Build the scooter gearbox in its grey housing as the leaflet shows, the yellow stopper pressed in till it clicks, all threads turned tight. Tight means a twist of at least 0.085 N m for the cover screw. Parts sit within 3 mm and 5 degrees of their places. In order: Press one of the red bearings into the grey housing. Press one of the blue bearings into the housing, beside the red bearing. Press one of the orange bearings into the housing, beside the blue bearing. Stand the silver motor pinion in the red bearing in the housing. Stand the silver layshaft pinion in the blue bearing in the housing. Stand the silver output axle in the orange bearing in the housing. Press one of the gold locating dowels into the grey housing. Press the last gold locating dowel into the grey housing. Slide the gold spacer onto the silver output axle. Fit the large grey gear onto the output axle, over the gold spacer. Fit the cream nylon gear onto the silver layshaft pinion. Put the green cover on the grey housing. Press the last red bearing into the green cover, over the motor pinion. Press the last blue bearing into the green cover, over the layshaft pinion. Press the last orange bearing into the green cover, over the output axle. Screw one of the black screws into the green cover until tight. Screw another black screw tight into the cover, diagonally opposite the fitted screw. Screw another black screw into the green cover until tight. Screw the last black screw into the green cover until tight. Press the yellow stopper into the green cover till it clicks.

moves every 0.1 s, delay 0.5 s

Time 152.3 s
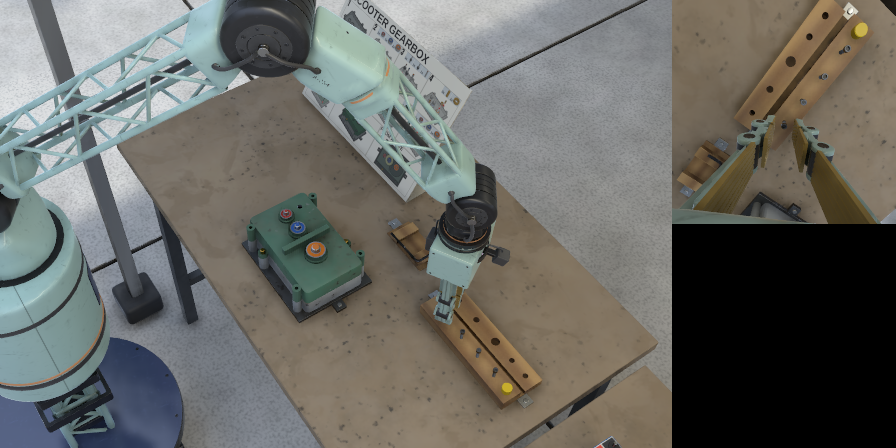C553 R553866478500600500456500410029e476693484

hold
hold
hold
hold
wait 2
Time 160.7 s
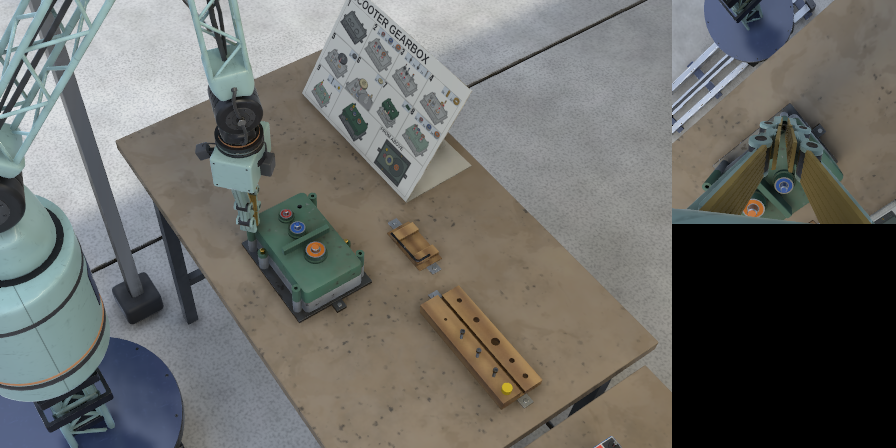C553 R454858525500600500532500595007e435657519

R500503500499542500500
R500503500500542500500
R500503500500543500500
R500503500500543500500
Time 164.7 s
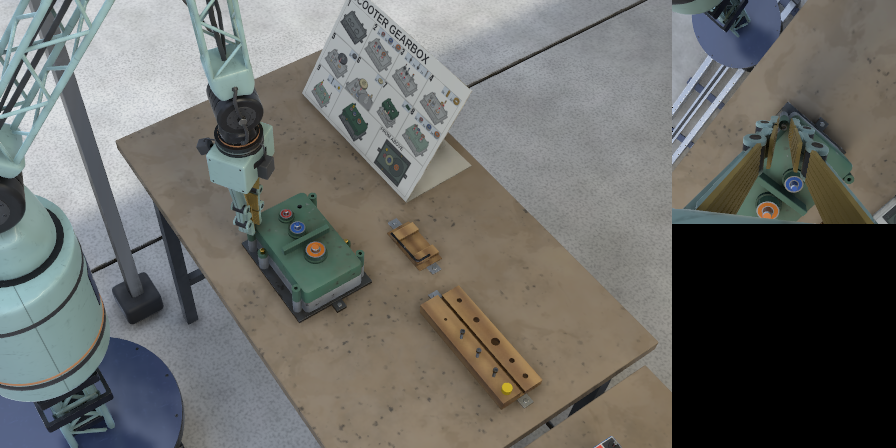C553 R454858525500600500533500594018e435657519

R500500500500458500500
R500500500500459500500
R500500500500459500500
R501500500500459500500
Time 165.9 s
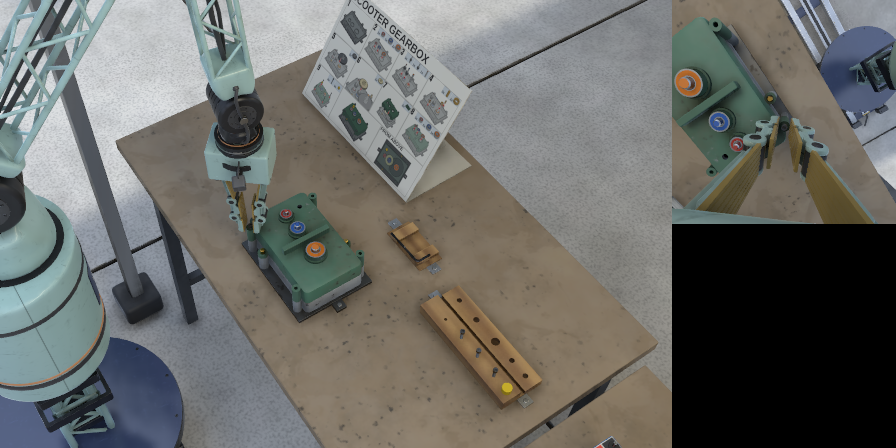C553 R454858525500600499401500513018e435657520

R500500500500461500500
R500500500500460500500
R500500500500465500500
R500500500500480500500
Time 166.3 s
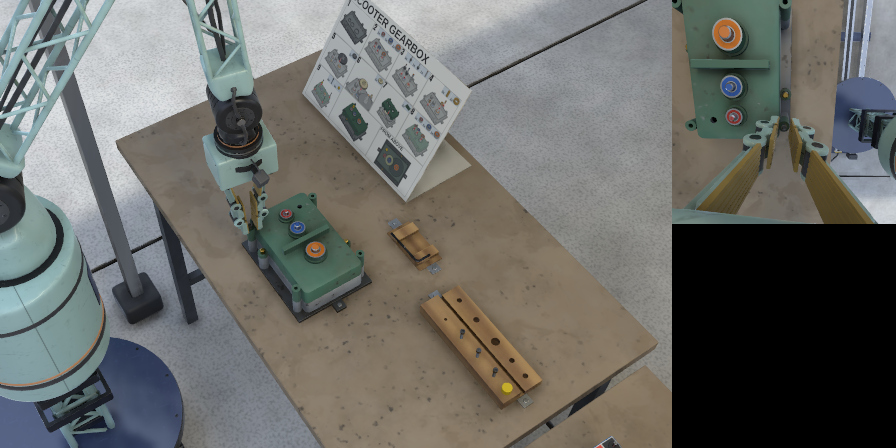C553 R454858525500600500414500449018e435657519

hold
hold
R500500500500501501482
hold
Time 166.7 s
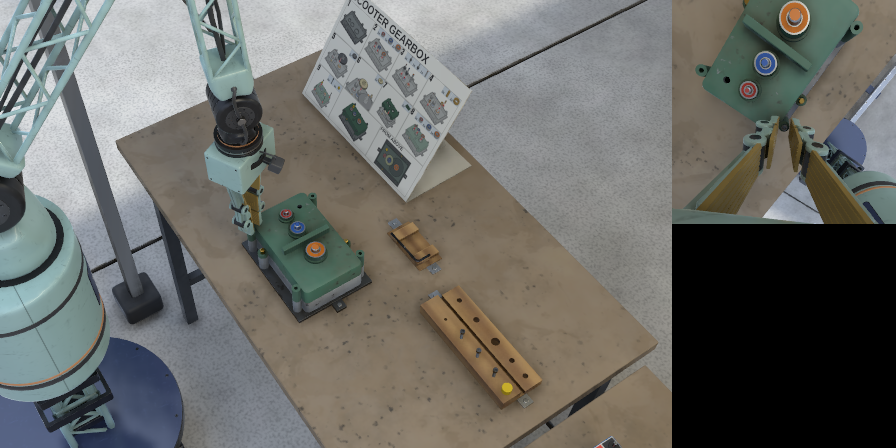C553 R454858525501600500451500413018e435657519

R500500500500500500500
hold
hold
hold
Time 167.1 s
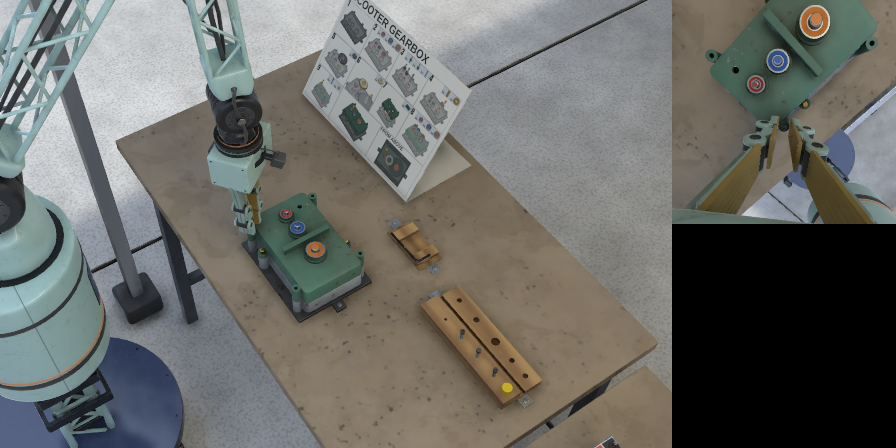C553 R454858525500600500467500405018e435657520

R500500500500505500500
R500500500500520500500
R500500500500534500500
R500500500500539500500
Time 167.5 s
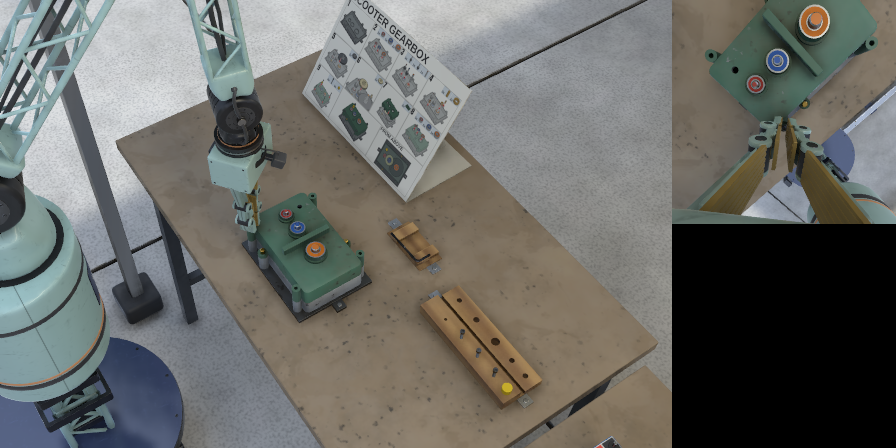C553 R454858525500600500467500405008e435657519

R500500500500539500500
R500500500500540500500
R500500500500540500500
R500500500500540500500
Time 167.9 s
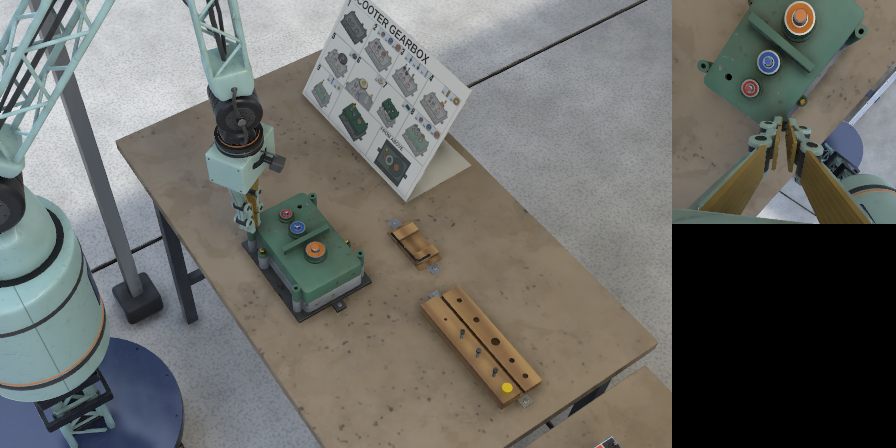C553 R454858525500600500455500410007e435657519

R500500500500540500500
R500500500500539500500
R500500500500539500500
R500500500500540500500
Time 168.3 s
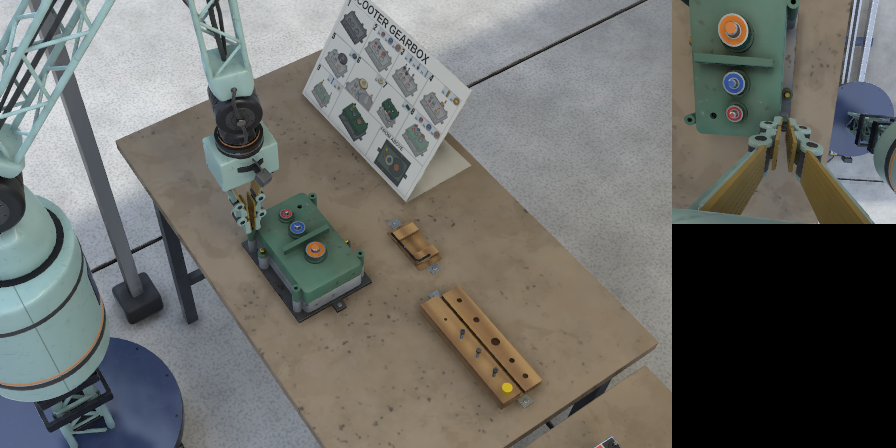C553 R454858525500600500410500457007e435657519

R500500500500541500500
R500500500499541500500
R500500500499541500500
R500500500500544500500
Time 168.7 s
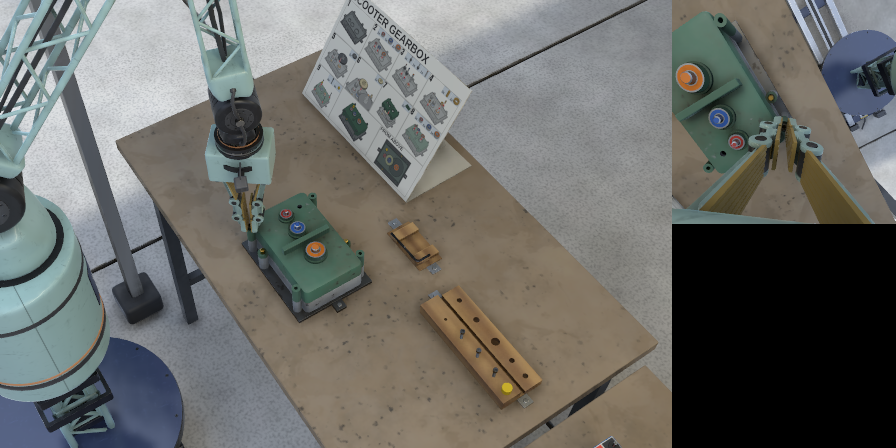C553 R454858525500600500401500515007e435657519

R500500500500546500500
R500500500500543500500
R500500500500542500500
R500500500500542500500
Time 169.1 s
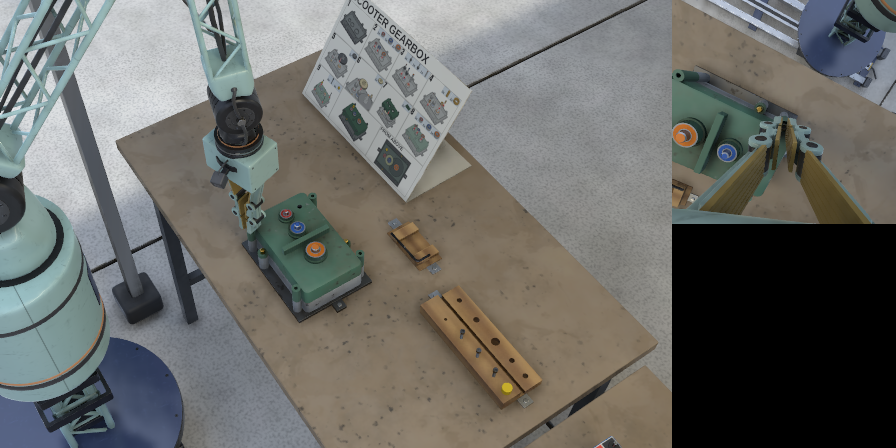C553 R454858525500600500425500566007e435657519

R500500500500542500500
R500500500500542500500
R500500500500542500500
R500500500499541500500
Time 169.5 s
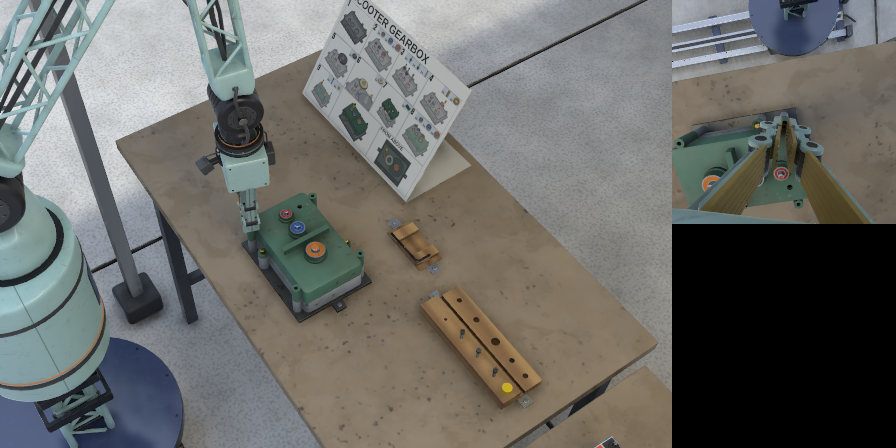C553 R454858525500600500473500596007e435657520

R500500500500541500500
R500500500501542500500
R500500500500542500500
R500500500499541500500
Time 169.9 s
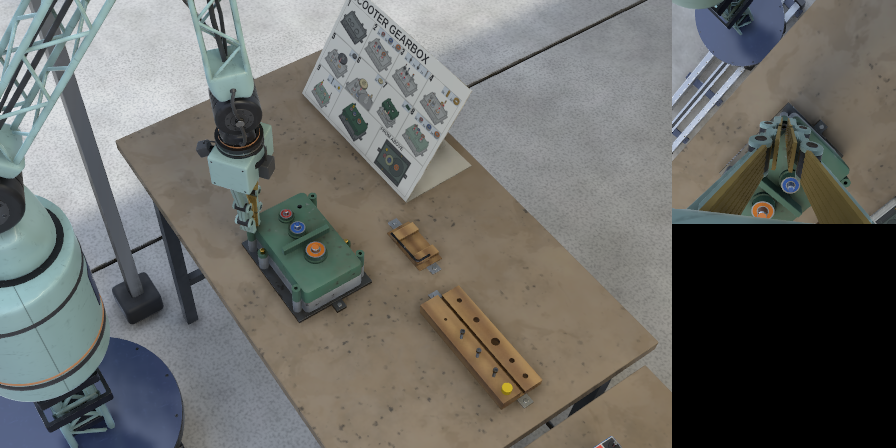C553 R454858525500600500535500594007e435657519

R500500500500541500500
R500500500500542500500
R500500500499542500500
R500500500499543500500
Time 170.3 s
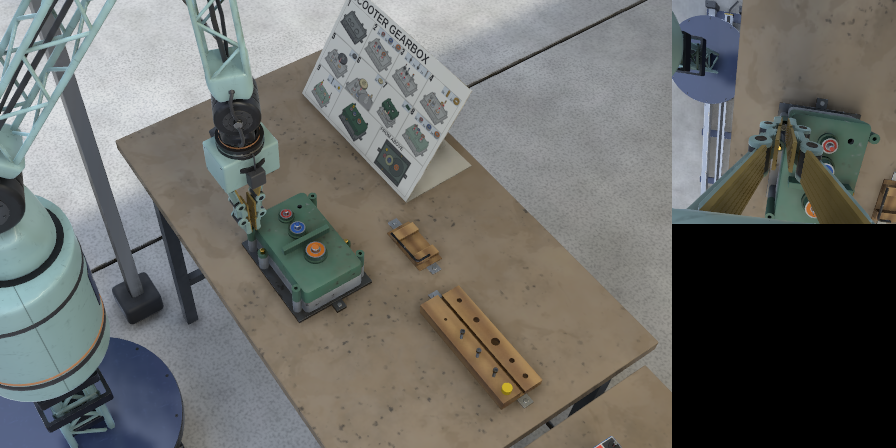C553 R454858525500600501587500549007e436657519

R500501500501543500500
R500501500500542500500
R500501500499539499500
R500501500499526500500
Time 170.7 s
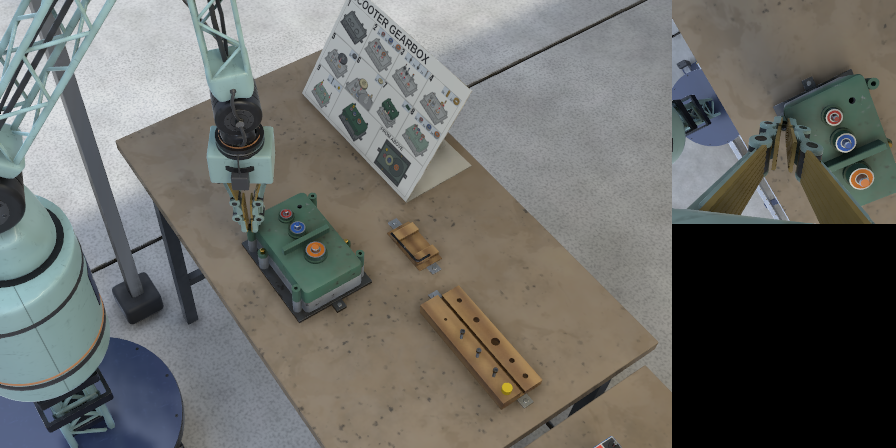C553 R454858525500600500600500492007e436657519

R500500500501510500500
hold
hold
hold
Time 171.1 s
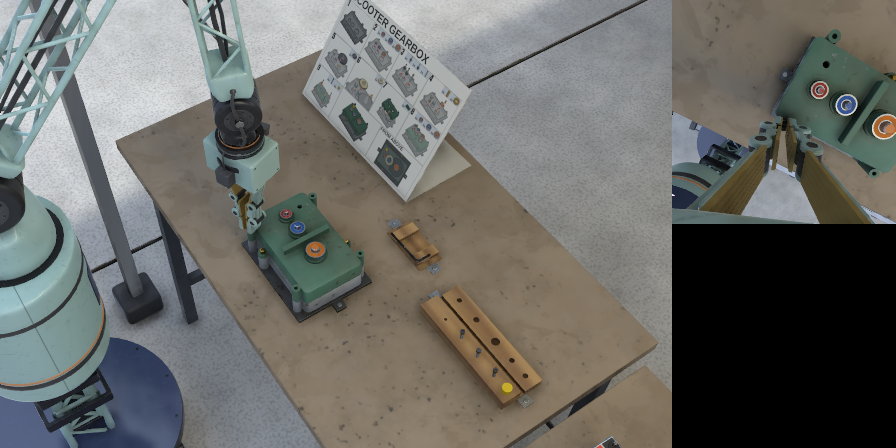C553 R454858525499600501581501441007e436657519

R500501500500500500510
hold
hold
hold
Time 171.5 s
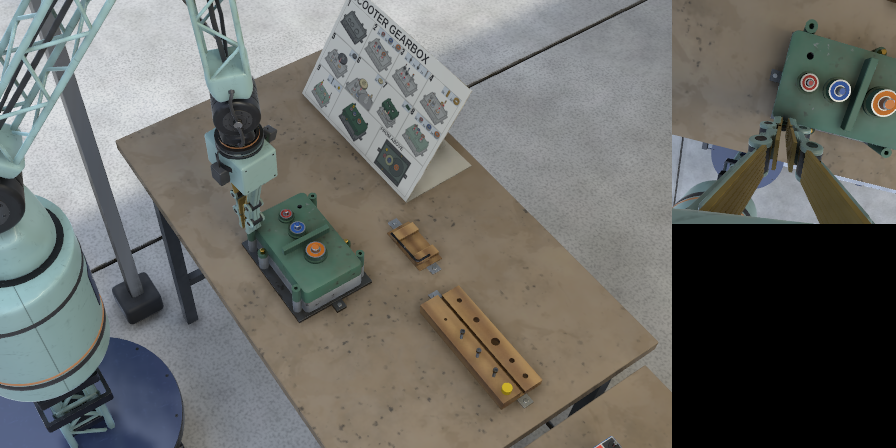C553 R454858525500600501565500424007e436657519

R500500500500497500500
R500499500500483500500
R500500500500467500500
R500500500500459500500
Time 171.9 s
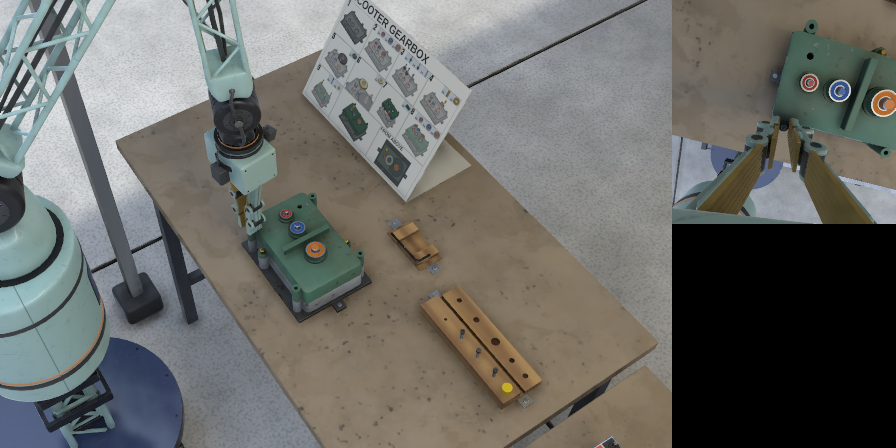C553 R454858525500600500565500424018e435657519

R500500500500458500500
R500500500500459500500
R500500500500459500500
R500500500500459500500
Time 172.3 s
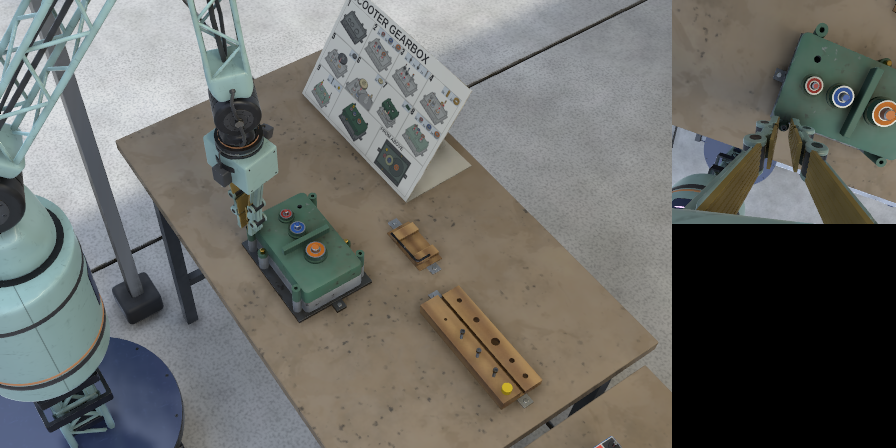C553 R454858525500600500577500436018e436657519

R500500500500459500500
R500500500500458500500
R500500500500458500500
R500500500500459500500
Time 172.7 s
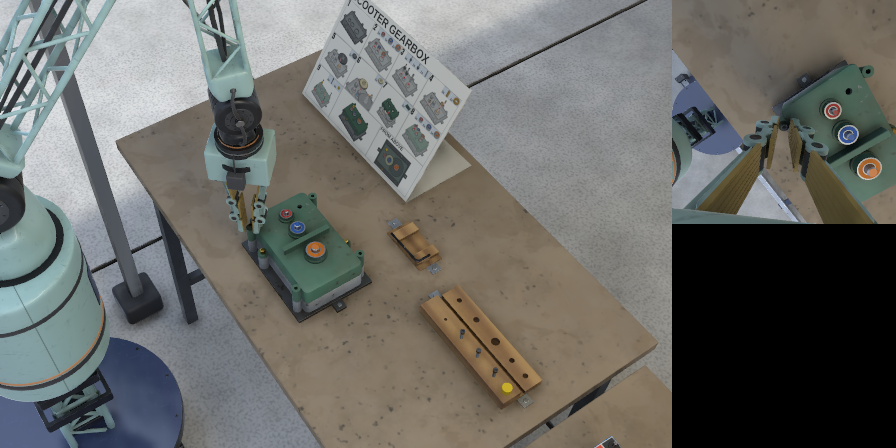C553 R454858525500600500600500493018e436657519

R500500500500459500500
R500500500500459500500
R500500500500459500500
R500500500500459500500
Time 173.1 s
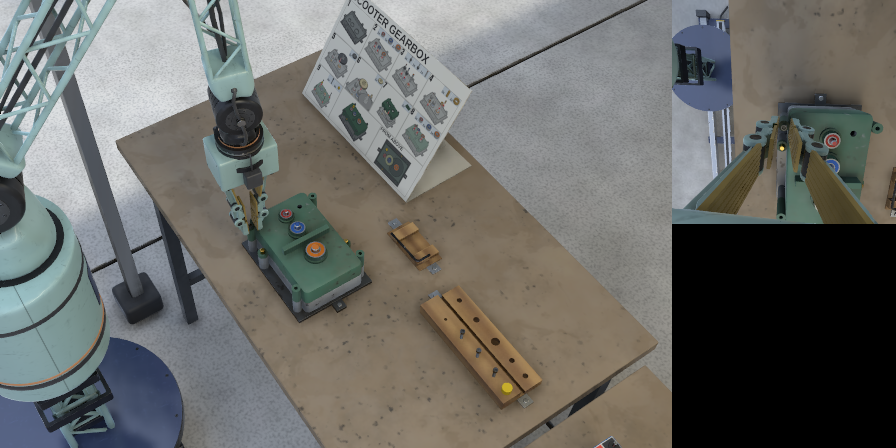C553 R454858525500600500589500546018e436658519

R500500500500459500500
R500500500500459500500
R500500500500458500500
R500500500500458500500
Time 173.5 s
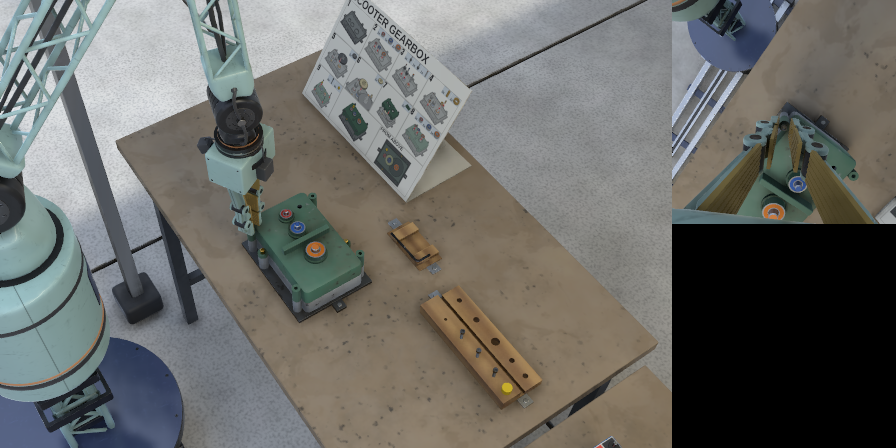C553 R454858525500600500539500592018e435657519

R500500500500459500500
R500500500500459501500
R500500500500459501500
R501500500500458500500
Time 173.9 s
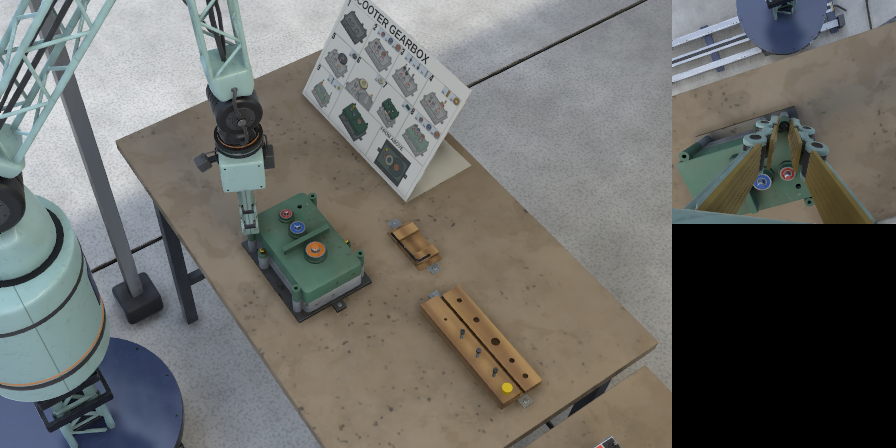C553 R454858525500600500486500599018e435657520

R500500500500459500500
R500500500500460500500
R500500500500460500500
R500500500500460500500
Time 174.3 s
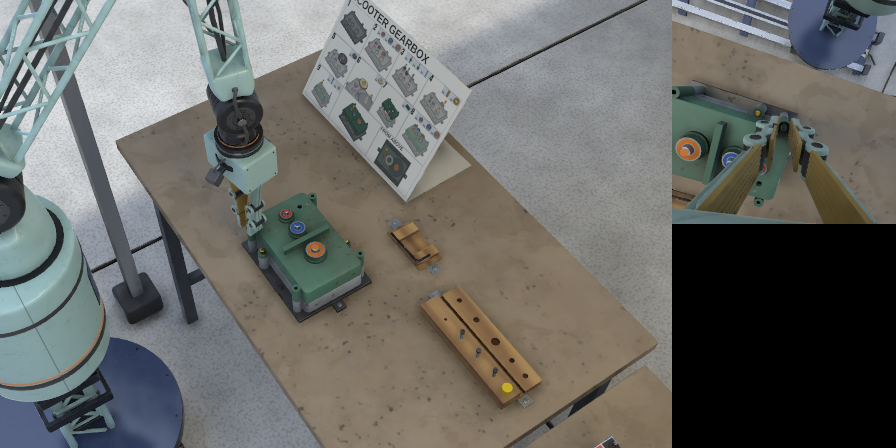C553 R454858525500600500426500567018e436658520

R500500500501461500500
R500500500501461500500
R500500500500458500500
R500500500500458500500
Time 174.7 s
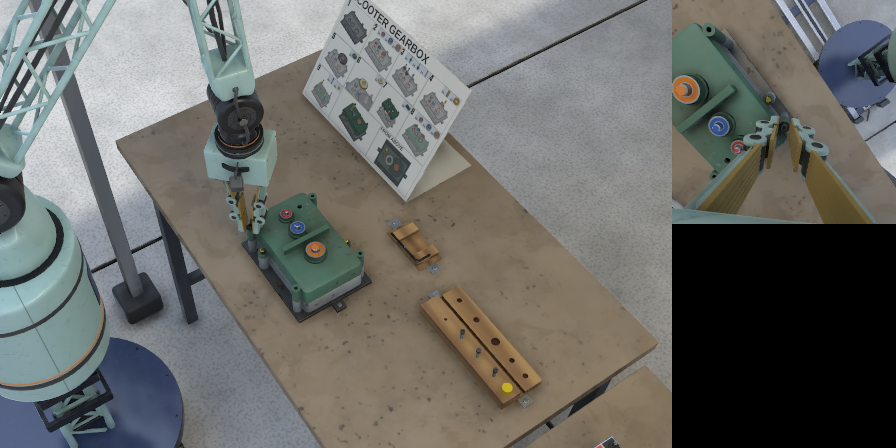C553 R454858525500600500401500512018e436658520

R500500500500460500500
R500500500500460500500
R500500500500461500500
R500500500500474500500
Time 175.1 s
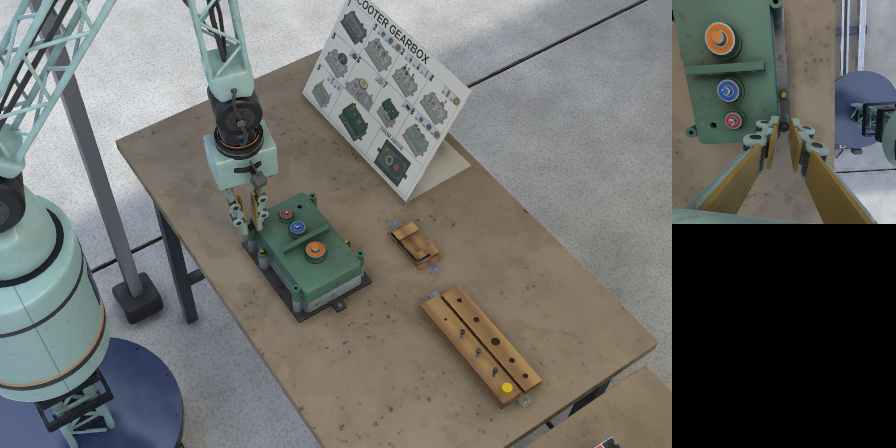C553 R454858525500600500410500455018e436658519

R500500500500489500500
hold
R500500500500501500482
hold
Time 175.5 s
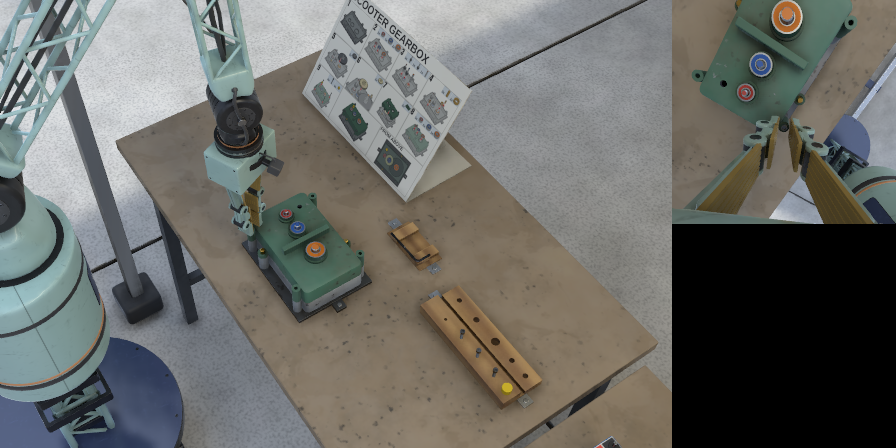C553 R454858525500600500446500416018e436658520

hold
hold
hold
hold
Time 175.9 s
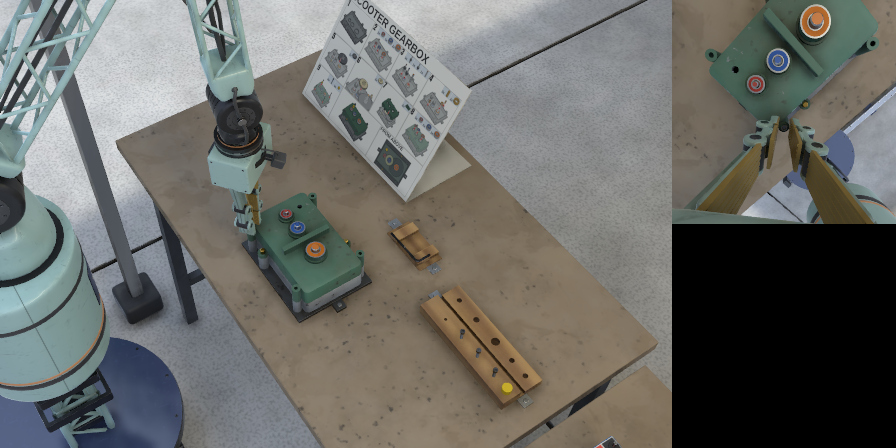C553 R454858525500600500468500405018e436658520

R500500500500501500500
R500500500500513500500
R500500500500529500500
R500500500500538500500
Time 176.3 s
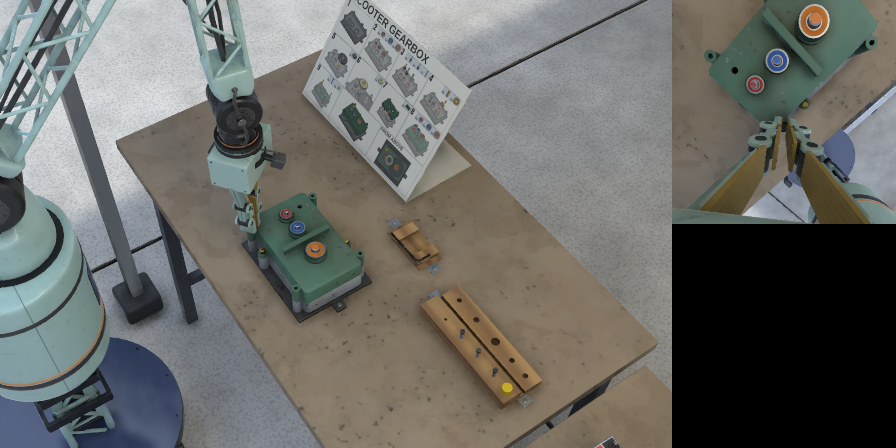C553 R454858525500600500467500406008e435658520

R500500500500540500500
R500500500500539500500
R500500500500540500500
R500500500500540500500
R500500500500540500500
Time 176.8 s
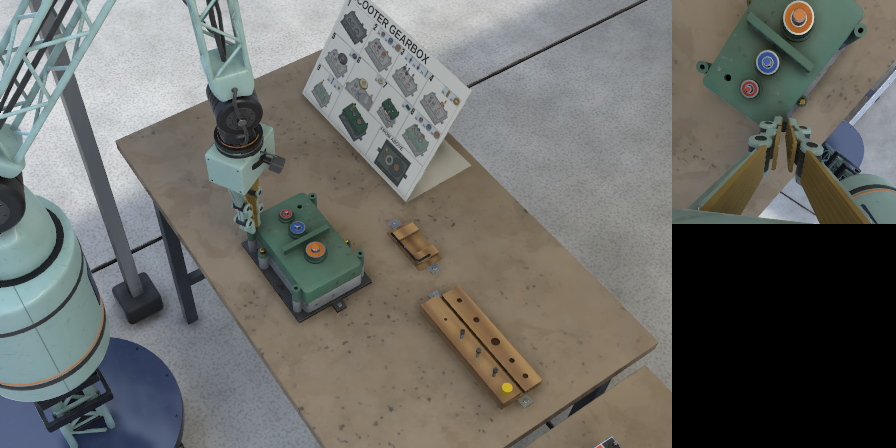C553 R454858525500600500448500414007e436658520

R500500500500539500500
R500500500500539500500
R500500500500540500500
R500500500500540500500
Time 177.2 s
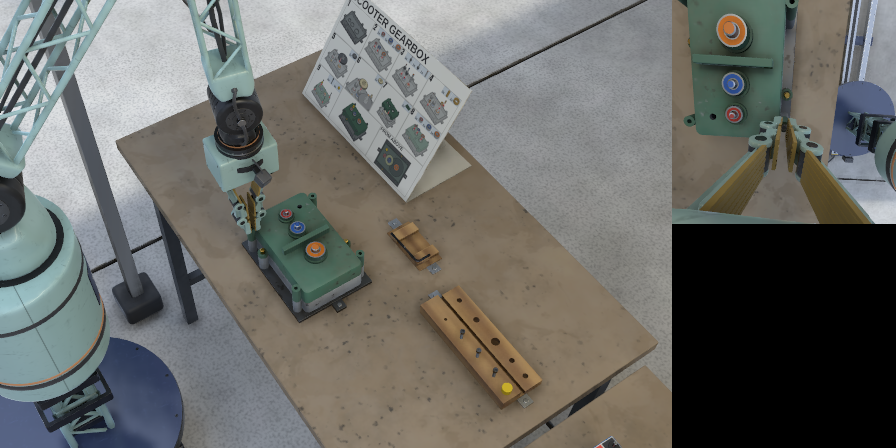C553 R454858525500600500409500458007e436658519

R500500500500540500500
R500500500500540500500
R500500500499541500500
R500500500499541500500
